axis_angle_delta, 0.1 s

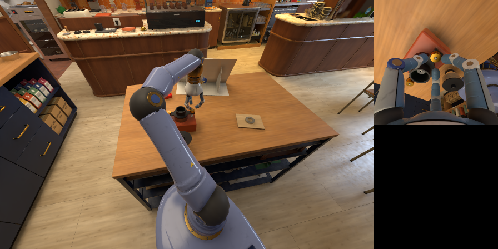R 494 -210 157, 0 1 -100, -98 21 0, 30, tips 0 -26 146, 19 11 145, -19 11 145. Base. Head -30 48. Camera 8 111 645, 58 -34 -74, -50 -86 0

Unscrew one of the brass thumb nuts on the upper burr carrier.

position: 0.0 0.0 0.0; rotation: -0.90 -0.17 0.41 0.3; gripper: 1.4; thumb: 0.0 0.5 -0.1; index: -0.4 -0.2 -0.2; middle: 0.4 -0.2 -0.2
base: 0.0 0.0 0.0
